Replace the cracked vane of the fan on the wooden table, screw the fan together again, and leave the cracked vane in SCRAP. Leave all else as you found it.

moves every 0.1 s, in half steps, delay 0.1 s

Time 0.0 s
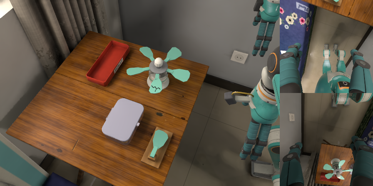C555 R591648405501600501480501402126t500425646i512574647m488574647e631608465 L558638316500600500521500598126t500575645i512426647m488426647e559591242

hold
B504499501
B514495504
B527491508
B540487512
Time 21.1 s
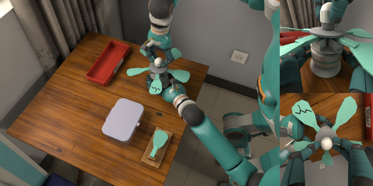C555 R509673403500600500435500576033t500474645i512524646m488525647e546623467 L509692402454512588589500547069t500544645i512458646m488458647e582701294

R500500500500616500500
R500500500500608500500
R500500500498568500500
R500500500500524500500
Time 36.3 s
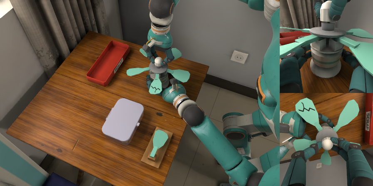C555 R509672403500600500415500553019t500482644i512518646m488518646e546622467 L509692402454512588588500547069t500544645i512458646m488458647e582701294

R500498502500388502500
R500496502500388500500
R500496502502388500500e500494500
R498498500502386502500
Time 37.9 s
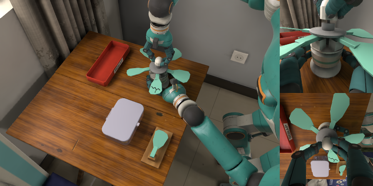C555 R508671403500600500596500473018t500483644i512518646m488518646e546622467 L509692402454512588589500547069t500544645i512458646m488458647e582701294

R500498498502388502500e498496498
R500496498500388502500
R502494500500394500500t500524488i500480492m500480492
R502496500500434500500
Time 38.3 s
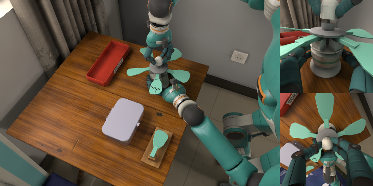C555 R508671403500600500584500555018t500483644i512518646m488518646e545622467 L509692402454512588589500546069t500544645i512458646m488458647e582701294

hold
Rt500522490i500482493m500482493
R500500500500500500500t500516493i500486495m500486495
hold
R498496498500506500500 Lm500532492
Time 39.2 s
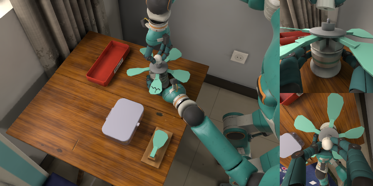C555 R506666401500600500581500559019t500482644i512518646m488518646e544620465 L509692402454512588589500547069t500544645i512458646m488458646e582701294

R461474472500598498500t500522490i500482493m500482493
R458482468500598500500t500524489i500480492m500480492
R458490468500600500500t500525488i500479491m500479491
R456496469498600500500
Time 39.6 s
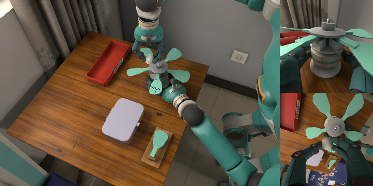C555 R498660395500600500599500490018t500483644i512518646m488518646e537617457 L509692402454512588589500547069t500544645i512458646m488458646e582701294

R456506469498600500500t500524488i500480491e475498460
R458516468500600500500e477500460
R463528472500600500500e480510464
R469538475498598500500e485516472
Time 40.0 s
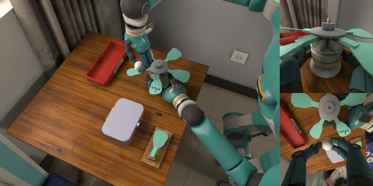C555 R489661388500600500565500424018t500483644i512518646m488518646e531617448 L509692402454512588589500547069t500544645i512458646m488458646e582701294

R474542481498598500500e489524477
R476546485500600498500e491526477
R480550486500600498500
R485552488500600500500
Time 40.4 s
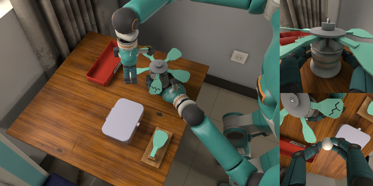C555 R482671384500600500495500400018t500483644i512518646m488518646e528622442 L509692402454512588589500547069t500544645i512458646m488458646e582701294

R489554491500600500500
R491554495500598500500
R493554495498598500500
R493554495498600500500e504530496
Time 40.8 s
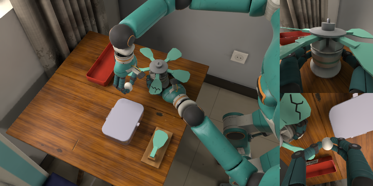C555 R480683382500600501428501431018t500483644i512518646m488518646e528630439 L509692402454512588589500547069t500544645i512458646m488458646e582701294

R496554498500600500500e503528494
R498554500500596500500e503530494
R500548498500572500500
R500540500500546500500
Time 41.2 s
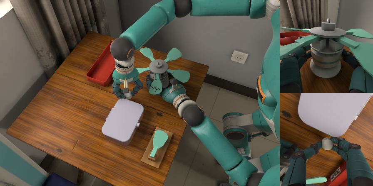C555 R479695381500600500400500499018t500483644i512518646m488518646e528636437 L509692402454512588589500547069t500544645i512458646m488458646e582701294

R500522500498522500500t500522490i500481492m500481492
Rt500517494i500486495m500485495
R500500500500500500500
Rt500517493
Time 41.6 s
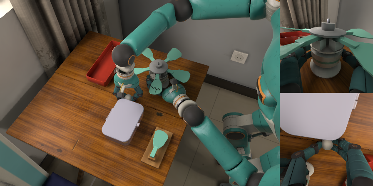C555 R479700381500600500402500520018t500482645i512518646m488518646e529640437 L509692402454512588589500547069t500544645i512458646m488458646e582701294

Rt500513495i500489496m500489496
R500500500500500500500t500505498i500496499m500496499
Rt500499500i500501500m500501500
Rt500498500i500502500m500502500
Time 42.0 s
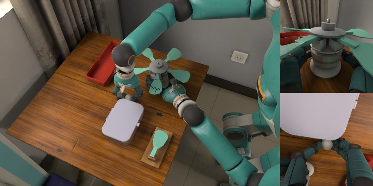C555 R479700381500600500402500520020t500481645i512518646m488519646e529640437 L509692402454512588589500547069t500544645i512458646m488458646e582701294

Rt500497500i500503500m500503500
Rt500496500i500504500m500504500
R500496500t500492500i500508500m500508500
R500472500t500494500i500506500m500506500
R500444500500502500500
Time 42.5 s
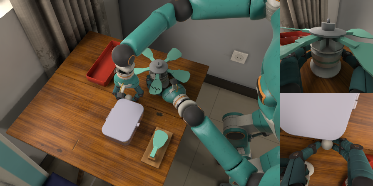C555 R479700381500600500402500520031t500475645i512523646m488524646e529640437 L509692402454512588589500547069t500544645i512458646m488458646e582701294

R502412502500508500500
R511392507500514500500
R535396526500526500500
R563416545500536498500e523458566
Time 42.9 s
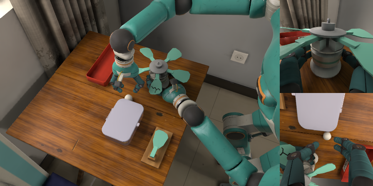C555 R480682382499600500403499526038t500472645i512527646m488527646e528632439 L509692402454512588589500546069t500544645i512458646m488458646e582701294

R583448561500540498500e540456586
R594476570500540498500e555468594
R594502568500536498500e562488588
R583520559500532498500
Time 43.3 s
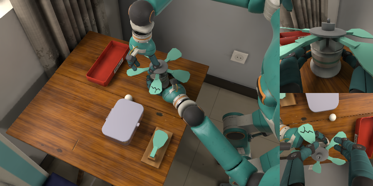C555 R496669394499600500415499552038t500472645i512527646m488528646e536624456 L509692402454512588589500546069t500544645i512458646m488458646e582701294

R552532536500522498500
R524536517500512498500
R507524505
hold
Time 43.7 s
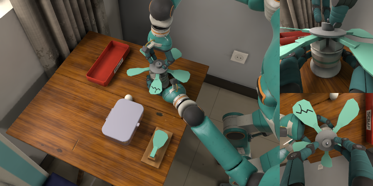C555 R509675403499600500425500566038t500472645i512527646m488528646e546625467 L509692402454512588589500546069t500544645i512458646m488458646e582701294

hold
hold
Rt500508500i500492500m500492500
Rt500512500i500488500m500489500
R498502500t500512500i500488500m500489500
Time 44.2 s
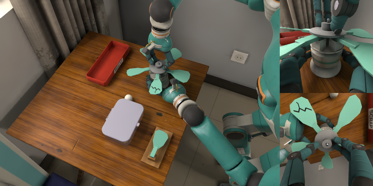C555 R509676403500600500425500566035t500473645i512526646m488526646e546626467 L509692402454512588589500547069t500544645i512458646m488458646e582701294

Rt500503499i500498499m500498499
Rt500513494i500490496m500490496
R500498500t500526486i500481491m500481492
R500478500t500532481i500475488m500476489
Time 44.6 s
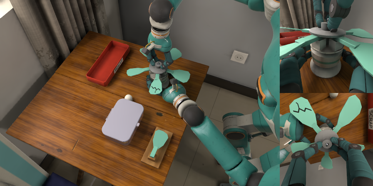C555 R509676403500600500425500566019t500482645i512518646m488518646e546626467 L509692402454512588589500547069t500544645i512458646m488458646e582701294

R498458498500502500500t500530483i500476489
R481454494500512498500i500475489m500476490
R456460485500526498500
R424468472500542500500
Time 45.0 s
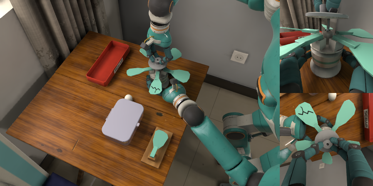C555 R507669402500600500428500569015t500485643i512516645m488516645e545623466 L509692402454512588588500547069t500543645i512458646m488458646e582701294

R399476465500556500500
R389490460500562500500
R385508461500564500500
R391534462500564500500e454504411
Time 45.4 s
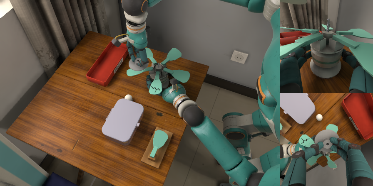C555 R487664395501600500459501591014t500485643i512516645m488516646e533622452 L509692402454512588588500547069t500543645i512458646m488458646e582701294

R402560467500562502500e465510417
R423586474500562502500
R444606482500562502500
R469612489500554502500
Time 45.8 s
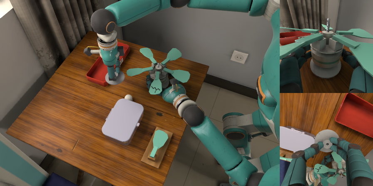C555 R466676388501600500506500600014t500485643i512516645m488516646e525625433 L509692402454512588588500547069t500543645i512458646m488458646e582701294

R485602496500540502500
R496578500500522502500
R500550500500508502500
R500522500
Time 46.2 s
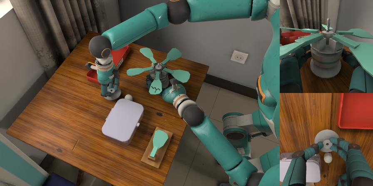C555 R462697387501600500536500593014t500485643i512516645m488516646e525635426 L509692402454512588589500547069t500543645i512458646m488458646e582701294

R500506500
hold
R500502500
Rt500522489i500481492m500481492
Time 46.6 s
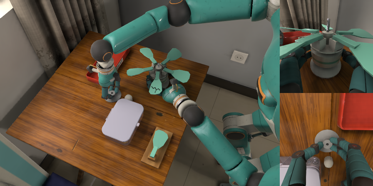C555 R462700387500600500537500593014t500485644i512516645m488516646e525637426 L509692402454512588589500547069t500543645i512458646m488458646e582701294

Rt500508497i500493498m500493498
Rt500499500i500501500m500501500
Rt500498500i500502500m500502500
Rt500498499i500503500m500503500
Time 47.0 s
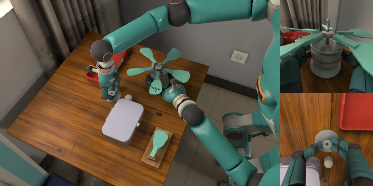C555 R462700387500600500537500593018t500482644i512517646m488517646e525637426 L509692402454512588589500547069t500543645i512458646m488458646e582701294

Rt500497499i500504500m500504500
R500496500t500495501i500506501m500506501
R500472500500490500500i500506501m500507501
R504442500500474500500t500496502m500504501
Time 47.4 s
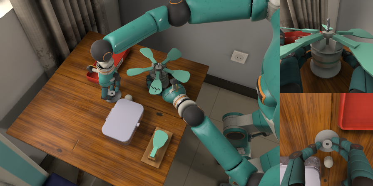C555 R462699387500600500536500593027t500478644i512522646m488522646e525637426 L509692402454512588589500547069t500543645i512458646m488458646e582701294

R514416502500446500500i500501500e497454527
R529402505500422500500e502448540
R553404508500410502500t500499500e510454555
R576418510500408500500
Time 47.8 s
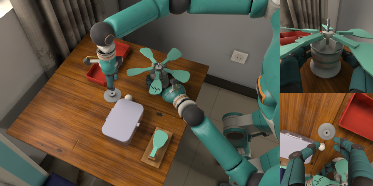C555 R466680387500600500490500600033t500475646i512524646m488525647e525628432 L509692402454512588589500547069t500543645i512458646m488458646e582701294

R594442514500408500500
R604466515500408500500
R611492518502408500500
R610512516502410498500e537500562
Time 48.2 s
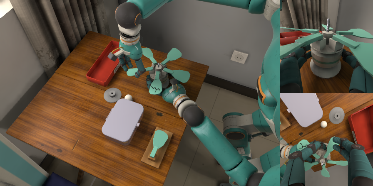C555 R487669390499600500428499569033t500474646i512524646m488525647e531623447 L509692402454512588589500546069t500543645i512458646m488458646e582701294

R596534513502418498500
R574546510500430498500
R541546505500456498500
R514538500500482498500
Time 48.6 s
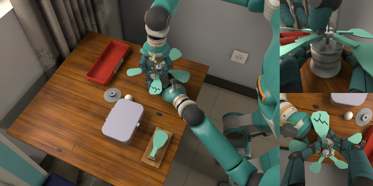C555 R506676393499600500402499518033t500474646i512524646m488525647e539625459 L509692402454512588589500546069t500543645i512458646m488458646e582701294

R502522500
hold
hold
hold
Rt500505500i500496500m500495500
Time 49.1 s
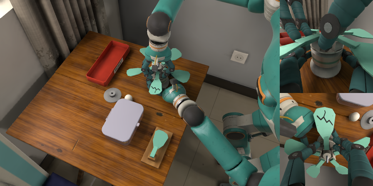C555 R507680393500600500401500514033t500474646i512524646m488525647e540628460 L509692402454512588589500547069t500543645i512458646m488458646e582701294

R500500498
Rt500505500i500496500m500495500
Rt500505500i500496500m500495500
R500498500t500505500i500496500m500495500
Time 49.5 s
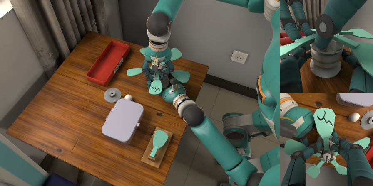C555 R507680393500600500401500515023t500480646i512520646m488520647e539628460 L509692402454512588589500547069t500543645i512458646m488458646e582701294

Rt500505500i500496500m500495500
Rt500505500i500496500m500494500
R500498500t500505500i500496500m500494500
R500486500t500501500i500496500m500499499
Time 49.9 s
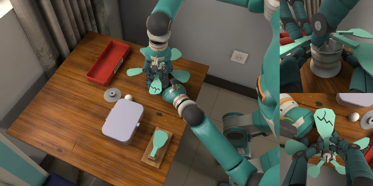C555 R507680392500600500401500515013t500485646i512516646m488515647e539628460 L509692402454512588589500547069t500543645i512458646m488458646e582701294

R500472500i500495500m500500499
R498460502500502500500t500504498i500498499m500496498
R493454509502504500500t500511496i500496498m500491498
R471450527504506500500t500515493i500492496m500488496
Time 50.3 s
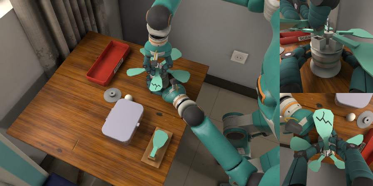C555 R506673393500600500401500516011t500486646i512514647m488514647e539625459 L509692402454512588589500547069t500543645i512458646m488458646e582701294

R447448548504510500500t500515494i500490496m500488496
R429466566506512497500
R420488575506512497500
R416508576506512499500m500487495
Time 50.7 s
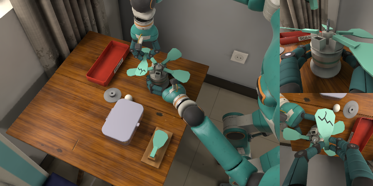C555 R494664405502600504403501523009t500488645i512514646m488513647e539620460 L509692402454512588589500547069t500543645i512458646m488458646e582701294

R416520576506512499500e493496491
R418532574506512499500
R420542573508512501500
R423554569508512499500
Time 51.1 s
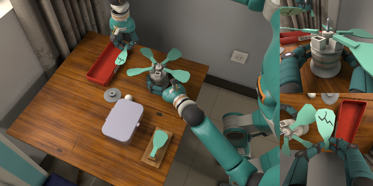C555 R476669422504600508405501532009t500488645i512514646m488513647e537619458 L509692402454512588588500547069t500543645i512458646m488458646e582701294

R429560564506512499500
R438562555506510501500
R451558544506508501500
R472538523
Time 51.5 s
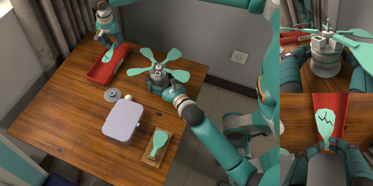C555 R462682435506599511409501540009t500488645i512514646m488513647e531624448 L509692402454512588588500547069t500543645i512458646m488458646e582702294

hold
hold
R500500500
R500502500500500502500
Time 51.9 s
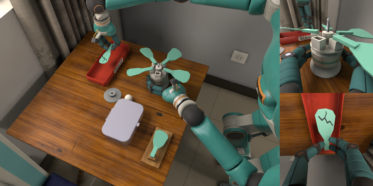C555 R459685437506599513409500541009t500488645i512514646m488513647e529625444 L509692402454512588589500547069t500543645i512458646m488458646e582701294

R504508500501500508500
R508518499499498512500
R510534499500498514500
R510544497500498514500
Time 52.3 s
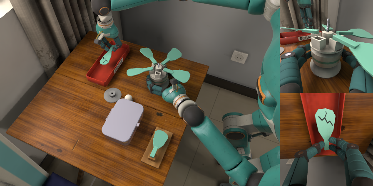C555 R460688437499599513409494540009t500488645i512514646m488513647e532627449 L509692402454512588589500547069t500543645i512458646m488458646e582701294

R506542497e516514518
R502536500
R498520500
R500508500
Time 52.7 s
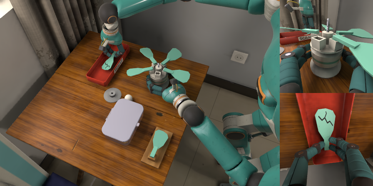C555 R461697437495599513409490540009t500488645i512514646m488513647e535631453 L509692402454512588589500547069t500543645i512458646m488458646e582701294

hold
hold
Rt500510496i500492497m500490496 Lt500471494i500524496m500525495
Rt500503499i500497499m500497499 Lt500490499i500508499m500509499
Rt500499500i500501500m500501500 Lt500501500i500499500m500499500
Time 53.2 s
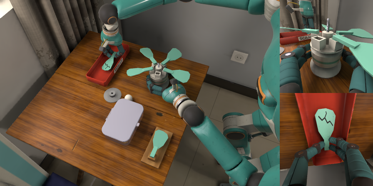C555 R461697437494599513409490540009t500488645i512514646m488513647e535631453 L509692402454512588589500547069t500544645i512458646m488457646e582701294

Rt500498500i500502500m500502500 Lt500502500i500498500m500498500
Rt500497500i500503500m500503500 Lt500503500i500497500m500497500
R500496500t500496500i500504500m500504500 L500500498t500503500i500497500m500497500
R500474500t500495500i500504500m500504500 L508500483t500509500i500491500m500492500
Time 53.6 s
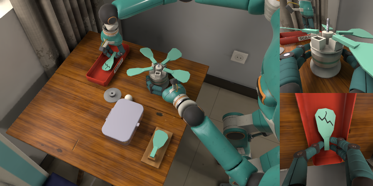C555 R461697437495599513409490540015t500484646i512517646m488516647e535631453 L509692402454512588589500546076t500547645i512455646m488454646e582701294

R500446496500502502500i500501500 L516500466t500507500i500493500
R508420479498506500500 L522500459m500495500
R517410456498510498500 L522500459
R526422431498514498500 L522500461
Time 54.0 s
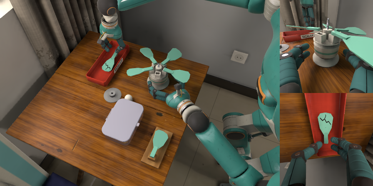C555 R462684433494599512410490543022t500480646i512519646m488519647e535627454 L512692395454512588588500547089t500554645i512448646m488447646e585702288

R532442410498514500500e490478487 L520500464
R537464397496512500500e486486479 L512500479
R540476391496514498500i500501500e483494472 L503500492
R542488391496514498500e478500464
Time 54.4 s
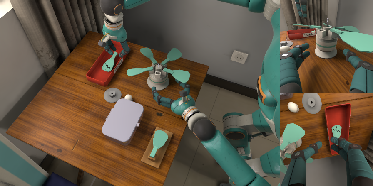C555 R470672413495599510415490552022t500480646i512519646m488519647e533622452 L516692389454512588588500547090t500554645i512448646m488447646e589701281

R542494391498514498500
R542502389498514498500
R540506389496512498500
R540510389496512498500
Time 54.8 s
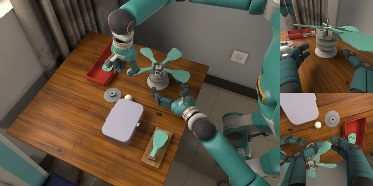C555 R479671388497600509421492561022t500480646i512519646m488519647e528623442 L516692389454512588588500547090t500554645i512448646m488447646e589702281

R540512389496514500500
R540516391496514500500
R540520391496514500500e486514429
R540524391496514500500e487510423
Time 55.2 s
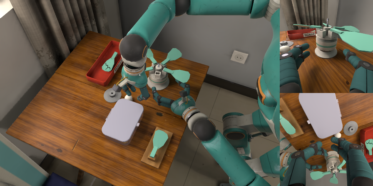C555 R488674364497600507427493568022t500480646i512519646m488519647e524627428 L516692389454512588588500547090t500554645i512448646m488447646e589702281

R540524393498514500500
R540528393498512500500
R538530393496512500500
R535530403496512500500
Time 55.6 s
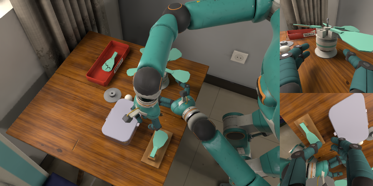C555 R497680340497600506435494576022t500480646i512519646m488519647e522630409 L516692389454512588588500547090t500554645i512448646m488447646e589702281

R531528418496510500500
R519518452498506500500
hold
hold
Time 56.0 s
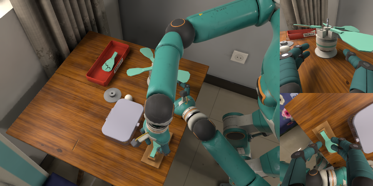C555 R502685325497600505440495580022t500480646i512519646m488519647e524633395 L516692389454512588588500547090t500554645i512448646m488447646e589702281

hold
R500500500t500498500i500502500m500512500
Rm500520501
Rt500498500m500522501
